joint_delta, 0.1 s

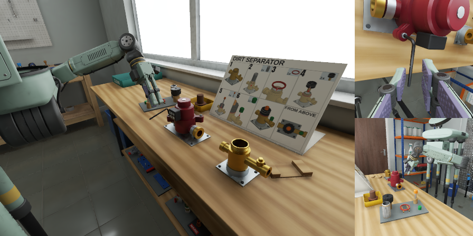R joints -76 90 71 118 52 87 -42, 590 -5 148, -11 -56 -82, -5 -82 56, 23. Torso joints 614. Base. Camera 178 -501 390, 65 61 -45, 65 -75 -7

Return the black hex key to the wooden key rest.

R448364519471451485583500 B500500500
